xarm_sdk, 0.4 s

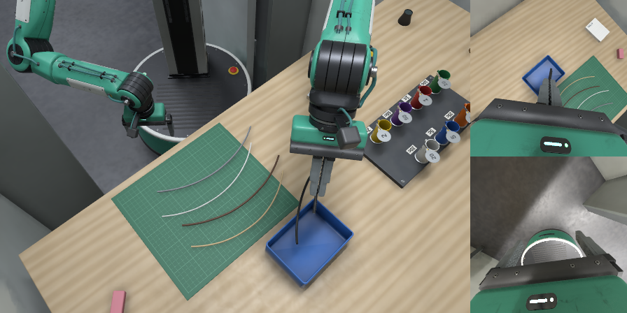R 497 -57 670, 0 0 -100, 0 -100 0, 110. L 876 327 1067, 51 -7 -86, -19 -98 -3, 2. Camera 1139 184 1668, -48 1 -88, 4 100 -1
right.set_servo_cartesian([497.1, -56.7, 670.2, 179.9, 0.1, 0.0])
right.set_gripper_position(850)
left.set_servo_cartesian([875.7, 327.1, 1066.5, -177.8, -30.6, -12.3])
left.set_gripper_position(18)

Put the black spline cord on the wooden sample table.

right.set_servo_cartesian([497.4, -56.9, 670.1, 180.0, 0.0, 0.0])
left.set_servo_cartesian([869.3, 319.1, 1069.4, -178.1, -30.1, -12.8])
left.set_gripper_position(3)
